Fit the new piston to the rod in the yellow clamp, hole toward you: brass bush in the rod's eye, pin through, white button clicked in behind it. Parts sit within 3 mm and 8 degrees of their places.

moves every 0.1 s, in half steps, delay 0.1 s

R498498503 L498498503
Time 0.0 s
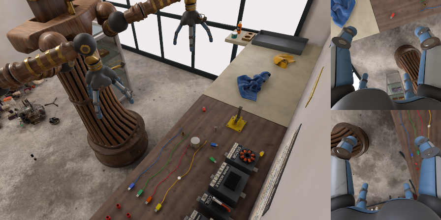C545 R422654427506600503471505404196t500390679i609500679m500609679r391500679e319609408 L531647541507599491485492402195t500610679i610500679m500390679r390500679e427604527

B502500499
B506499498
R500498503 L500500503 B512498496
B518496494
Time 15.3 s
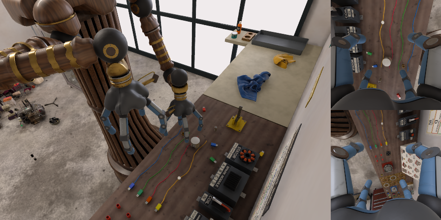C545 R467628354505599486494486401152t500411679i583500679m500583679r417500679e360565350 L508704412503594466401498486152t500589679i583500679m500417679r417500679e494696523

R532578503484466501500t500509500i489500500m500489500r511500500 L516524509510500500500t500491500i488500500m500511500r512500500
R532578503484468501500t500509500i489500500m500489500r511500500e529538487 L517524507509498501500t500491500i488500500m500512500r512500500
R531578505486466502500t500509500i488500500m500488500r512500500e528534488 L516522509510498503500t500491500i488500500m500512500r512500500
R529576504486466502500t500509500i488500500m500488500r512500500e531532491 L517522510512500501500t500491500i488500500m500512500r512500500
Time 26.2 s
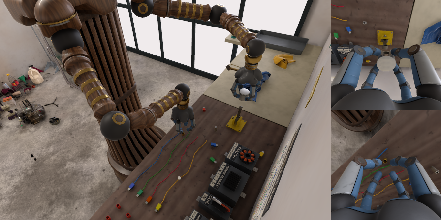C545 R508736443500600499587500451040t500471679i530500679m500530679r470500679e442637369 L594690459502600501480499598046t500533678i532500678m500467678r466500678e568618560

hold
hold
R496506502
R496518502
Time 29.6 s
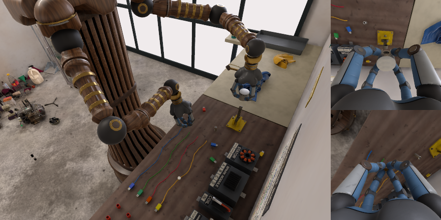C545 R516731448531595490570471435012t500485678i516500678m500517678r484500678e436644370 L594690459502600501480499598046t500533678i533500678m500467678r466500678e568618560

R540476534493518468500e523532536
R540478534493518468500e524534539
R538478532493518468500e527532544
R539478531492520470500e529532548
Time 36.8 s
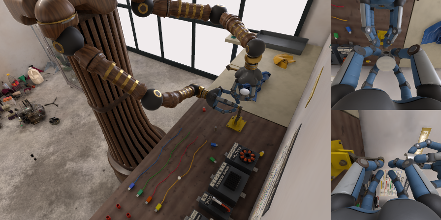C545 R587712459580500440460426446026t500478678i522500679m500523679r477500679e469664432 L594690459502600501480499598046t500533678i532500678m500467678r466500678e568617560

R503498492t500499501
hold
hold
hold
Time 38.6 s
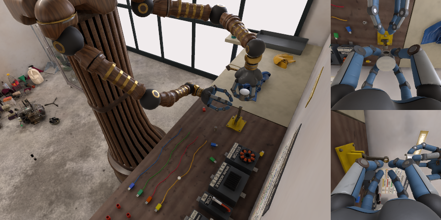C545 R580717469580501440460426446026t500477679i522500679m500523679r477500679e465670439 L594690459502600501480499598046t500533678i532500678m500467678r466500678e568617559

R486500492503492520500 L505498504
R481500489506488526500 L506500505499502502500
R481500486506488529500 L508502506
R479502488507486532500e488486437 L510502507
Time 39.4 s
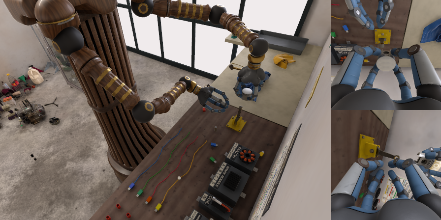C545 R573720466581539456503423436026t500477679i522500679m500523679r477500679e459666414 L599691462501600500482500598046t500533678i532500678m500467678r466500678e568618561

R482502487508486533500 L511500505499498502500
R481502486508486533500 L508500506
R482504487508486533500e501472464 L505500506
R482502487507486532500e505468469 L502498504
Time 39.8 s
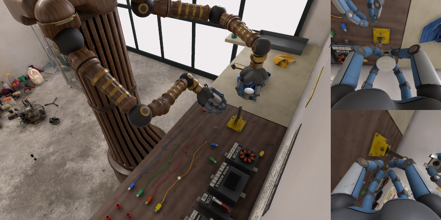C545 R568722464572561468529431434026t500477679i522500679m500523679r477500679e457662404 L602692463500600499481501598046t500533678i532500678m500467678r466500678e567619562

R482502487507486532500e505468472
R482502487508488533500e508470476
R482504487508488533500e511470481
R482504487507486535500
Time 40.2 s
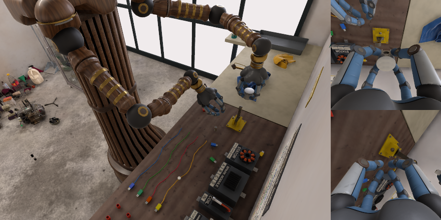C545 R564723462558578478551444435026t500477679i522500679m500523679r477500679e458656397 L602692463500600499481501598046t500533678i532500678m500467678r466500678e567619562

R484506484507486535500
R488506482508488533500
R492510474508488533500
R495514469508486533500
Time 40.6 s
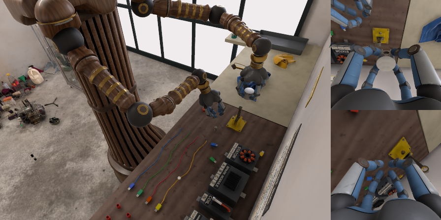C545 R561726458538592488570463438026t500477679i522500679m500523679r477500679e460650394 L602692463500600499481501598046t500533678i532500678m500467678r466500678e567619562

R498516469507486532500e527472507 Lt500487494i483500493m498518492
R498516469507486532500
R498516469507486532500
R495516472506488529500
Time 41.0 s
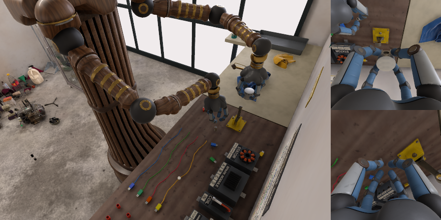C545 R560730452515599496583485446026t500477679i522500679m500523679r477500679e464645395 L602692463500600500481501598046t500533678i532500678m500467678r466500678e567619563

R497510480504492522500
R498506486502494514500
R497500493503498507500
hold
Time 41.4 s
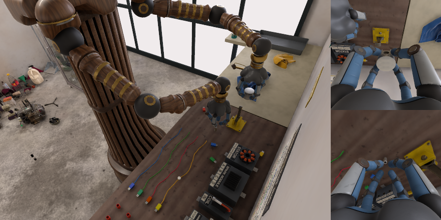C545 R560733448500600500587500451026t500477679i522500679m500523679r477500679e468643399 L602692463500600500481501598046t500533678i532500678m500467678r466500678e567619563

hold
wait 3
L497498498i483502492m500518492
L495496496
hold
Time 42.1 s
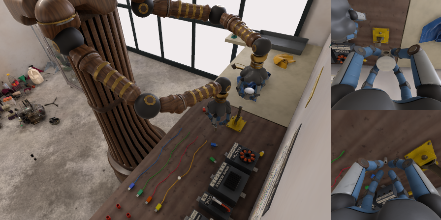C545 R560732448500600500587500450026t500477679i522500679m500523679r477500679e468643399 L602692463500600499481501598046t500533678i532500678m500467678r466500678e567619562

hold
hold
R496508499
R496520499
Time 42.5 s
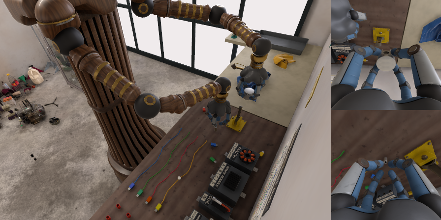C545 R560733448500600500587500450026t500477679i522500679m500523679r477500679e468643399 L602692463500600500481501598046t500533678i532500678m500467678r466500678e567619562

R496532499
R496540499e506510519
R496540499
R497528500498498499500
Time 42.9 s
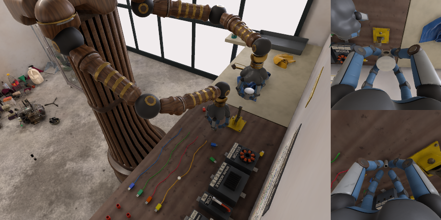C545 R559741448500600500587500450026t500477679i522500679m500523679r477500679e468645401 L602692463500600500481501598046t500533678i532500678m500467678r466500678e567619562

R497518500
R497508500
hold
hold
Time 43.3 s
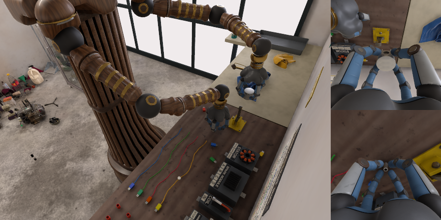C545 R559745448500600500587500451026t500477679i522500679m500523679r477500679e468647403 L602692463500600499481501598046t500533678i532500678m500467678r466500678e567619562

hold
Rt500505500i496500500m500496500r505500500
hold
Rt500506500i495500500m500495500r505500500
Rt500506500i495500500m500495500r505500500
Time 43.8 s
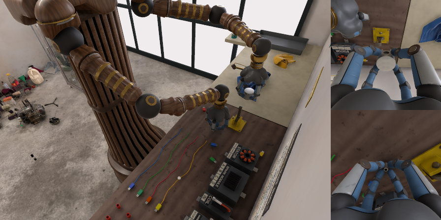C545 R559745448500600500587500451019t500482679i519500679m500520679r481500679e468647403 L602692463500600500481501598046t500533678i532500678m500467678r466500678e567619562

Rt500506500i495500500m500495500r505500500
Rt500506500i495500500m500495500r506500500
Rt500501499i495500500m500500499r501500499
R497496498t500505496i494500496m500493495r508500495
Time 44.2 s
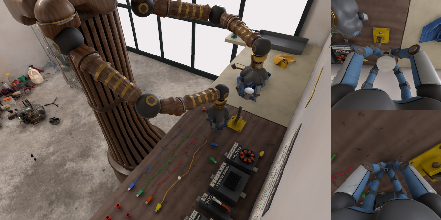C545 R559744448500600500587500451011t500486680i515500680m500517680r485500680e468647403 L602692463500600500481501598046t500533678i532500678m500467678r466500678e567619562

R497490498501502498500t500510493i487500491m500486491r514500491
R496478499501504496500t500512493i485500490m500483491r517500490
R494466501497504490500t500511494m500484492r516500491
R496456502496508482500i486500492
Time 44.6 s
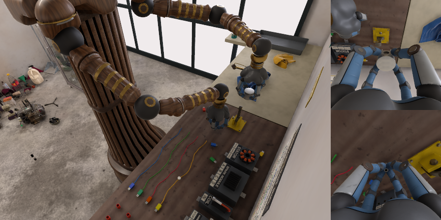C545 R559741448502600500586498449009t500487678i514500678m500515678r486500679e467647401 L602692463500600499481501598046t500533678i532500678m500467678r466500678e567619562

R495452504494512474500e475494460
R494458508493512468500
R495466514493512468500 Li483500492m499518492r518501492
R496476519493514468500t500512493i484500490m499483490r517500490 L496498499
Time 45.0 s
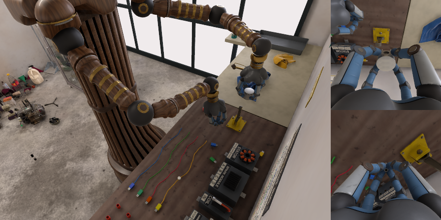C545 R559732449523597494579478443009t500487679i514500678m500515679r486500679e461646392 L602692463500600499481501598046t500533678i532500678m500467678r466500678e567619562

R498482523493514468500i483500490m499482490r518500489 L494502498
R497486525492514467500e483522503 L483512493500502500500
R495486524492514467500e487524508 L469524485
R495484524492514467500e487528511 L462536480
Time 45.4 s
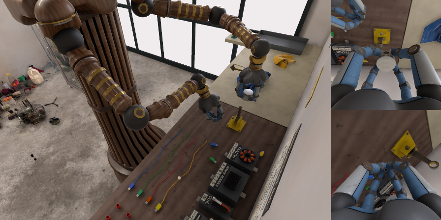C545 R560728453545588485564457437008t500487679i514500678m500515678r486500679e456651391 L600694462500600499481501598046t500533678i532500678m500467678r466500678e567620562

R495486524493514468500e490532517 L462546480500502500500
R498486523492514467500e492532521 L475546487
R497486525492512467500e495532528 L486540495
R500486524492514467500e497530532 L494536501
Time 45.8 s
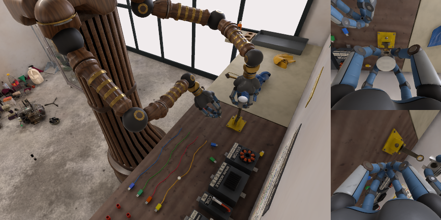C545 R561725458562574474544440434008t500487679i514500678m500515678r486500679e454657394 L594705458500600499482501598046t500533678i532500678m500467678r466500678e566625559

R497486525492514467500e499530536 L497530500
R498486523493514465500e502530538 L496524499
R498488523493514465500e505528541 L496522499
R498488523492514467500 L497518500
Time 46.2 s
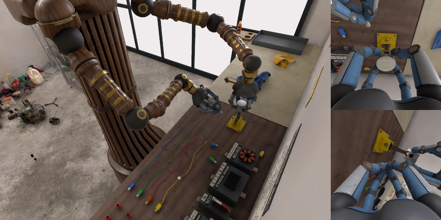C545 R561721463575555464520428434008t500487679i514500678m500515678r486500679e453664401 L594711458500600499482501598046t500533678i532500678m500467678r466500678e565629559

R500486524492514467500 L497514500
R501488523492514467500 L497508500
R506488522492514467500e518516557 L497502500i483502492
R516492522492514467500e525512568 L496500499
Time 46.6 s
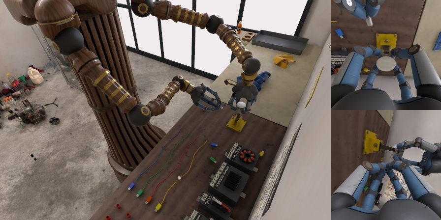C545 R563718468582533452494422437008t500487679i514500678m500515678r486500679e454670412 L594715458500600499482501598046t500533678i532500678m500467678r466500678e564631558

R530496519492514467500e528510577
R540502516492512467500e529506583
R541504515492512470500
R532502511495508479500
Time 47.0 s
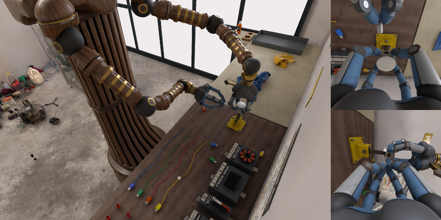C545 R571717472581509442468423444008t500487679i514500678m500515678r486500679e460672428 L594715459500600499482501598046t500533678i532500678m500467678r466500678e564631558

R518500506498504486500
R507498500499502492500
hold
hold
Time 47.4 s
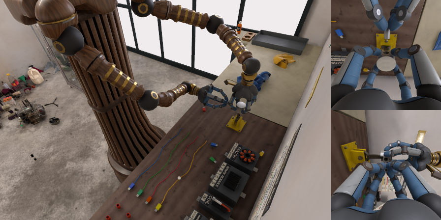C545 R575717473579499439459426447008t500487679i514500678m500515678r486500679e463672439 L594715459500600499482501598046t500533678i532500678m500467678r466500678e564631558

hold
Ri483501490r518499490
R502496497
R509496491
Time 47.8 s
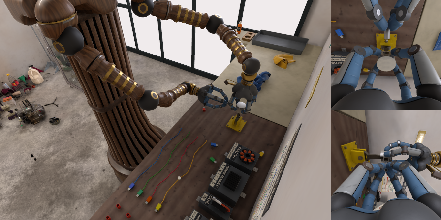C545 R575717473580500439459426447008t500487679i514500678m500515678r486500679e463672439 L594715459500600499482501598046t500533678i532500678m500467678r466500678e564631558

R517498483
R526498477
R529496477
R521496481
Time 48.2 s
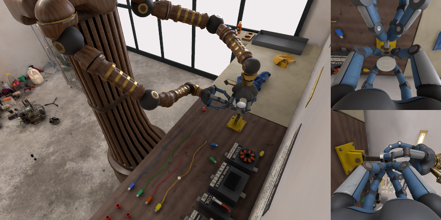C545 R580717469579500439459426447008t500487679i514500678m500515679r486500679e464671439 L594715459500600499482501598046t500533678i532500678m500467678r466500678e564631558

R513498485e512490501
R511498488
R509498491
R507498490502500501500
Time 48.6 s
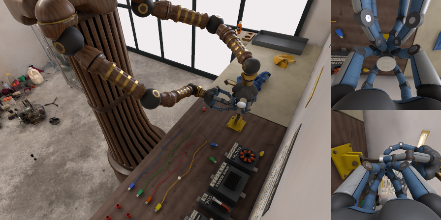C545 R584717466580500439459426447008t500487679i514500678m500515679r486500679e466670439 L594715458500600499482501598046t500533678i532500678m500467678r466500678e564631558

R506496492
R505496494
hold
hold
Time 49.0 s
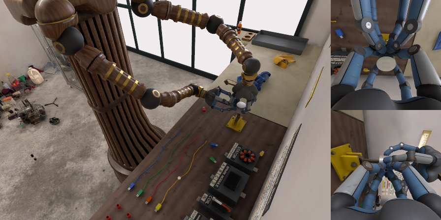C545 R585717465580500439460426446008t500487679i513501678m500515679r486500679e466669439 L594715458500600499483501598046t500533678i532500678m500467678r466500678e564631558

hold
Rt500506497i492500495m499491495r510500495
Rt500499500i499500500m500499500r501500500
Ri501500500m500501500r499500500
Rt500499500i502500500m500501500r499500499
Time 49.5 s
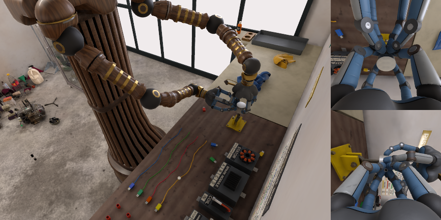C545 R585717465580501440460426446011t500486679i514501678m499516679r484499680e466669439 L594715458500600499483501599046t500533678i532500678m500467678r466500678e564631558

Rt500498499i503500500m501502499r499500499
Rt500497499i504500500m501502499r498500499
Rt500493500i511499502m500507500r494500499
Ri513499502m500506500r494501499
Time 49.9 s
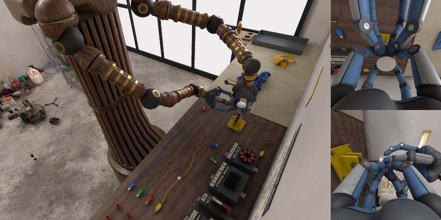C545 R585717465580500440460426446016t500483678i514501676m500518678r482499679e466669439 L594715458500600499483501599046t500533678i532500678m500467678r466500678e564631558

Ri515499504m500503501r496501500
Rt500498500i515499505
R500496500i515498506m499501501
R496494502i516498506
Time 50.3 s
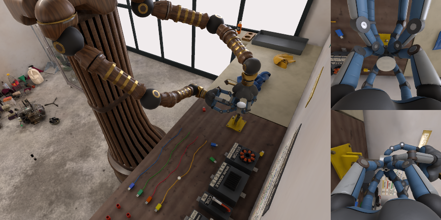C545 R585717465580500440460426446025t500478679i518501675m501522679r477500679e466669439 L594715458500600500483500599046t500533678i532500678m500467678r466500678e564631558

R490494507497500500500i516498506
R485494511492500504500i516498506m499502500
R485496514486500509500i514498506m500501500
R491496509478500516500
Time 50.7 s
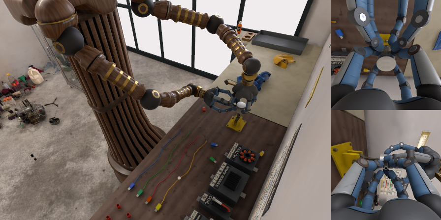C545 R583717466580500440462423450027t500477679i527500679m500523679r477500679e466670438 L594715459500600500483500599046t500533678i532500678m500467678r466500678e564631558

R494496505472500522500m500499500e514486508
R496498502468502524500i505499503e516484509
R495498504468502524500i503500502
R495498504471500523500i501500501
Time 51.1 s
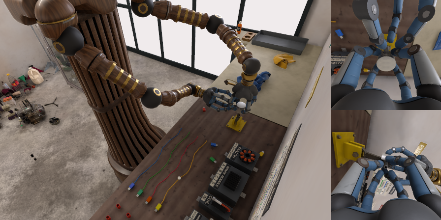C545 R582717468579500439475408468026t500477679i531499682m500523679r477500679e467668439 L594715459500600500483500599046t500533678i532500678m500467678r466500678e564631558

R494496501471500523500i498500500 Lt499487494i484500493m500518491
R493498500471500523500i493501497
R493500503472500522500i492501497e513486509
R493500503476500517500i493501497
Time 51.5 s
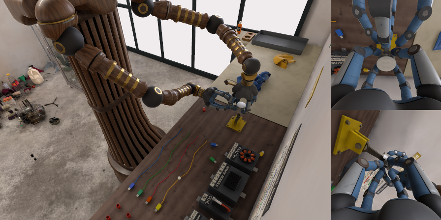C545 R581717468580500440493401490026t500477679i528499681m500522679r477500679e469666438 L594715458500600499483501598046t500533678i532500678m500467678r466500678e564631558

R496496502483500513500
hold
hold
hold
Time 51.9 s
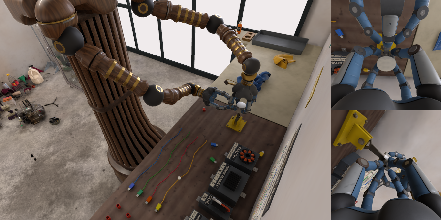C545 R581717468580501440501400500026t500477679i523500679m500522679r477500679e471664439 L594715458500600499482501598046t500533678i532500678m500467678r466500678e564631558

Rt500503500i500500501m500501501r500500501
Rt500514499i502501504m500500502r499501504
Rt500533492i503503506m500507508r497502506
Rt500541485i507505508m499509509r489503509
Rt500534484i504504505m499510507r490502507
Ri499502502m500501502r497501503
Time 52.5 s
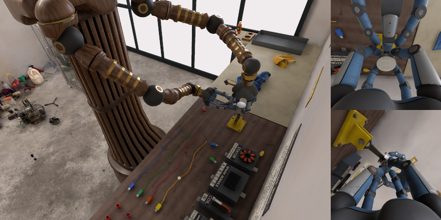C545 R581717468580501440501400500002t500509672i528503686m500530687r471502686e471664439 L594715458500600499482501598046t500533678i532500678m500467678r466500678e564631558

Ri498501501r499501501
Rt500499500i498500499m500496499r500501500
Rt500494504i492498490m500493491r507500491
Rt500488509i498496470m501493472r511499471
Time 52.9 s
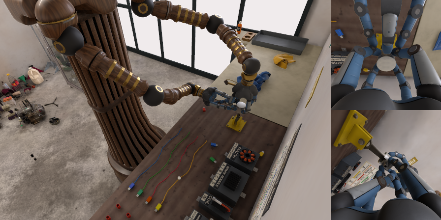C545 R581717469580501439501400500000t500525663i528505688m499533689r466503690e470664439 L594715458500600499482501598046t500533678i532500678m500467678r466500678e564631558

Rt500485510i504496453m501499451r503498451
Rt500480513i514497457m501504452r490498454
Rt500473517i514499476m501499466r488498477
Rt500486507
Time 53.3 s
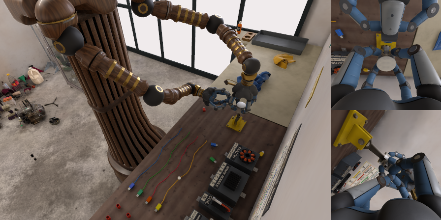C545 R581717469580501440501400500000t500514671i525501641m500532649r475501642e471664439 L594715458500600499482501598046t500533678i532500678m500467678r466500678e564631558

Rt500495502i504500498m500502496r495500497
Rm500501496
R500498497r498500497
R506498492
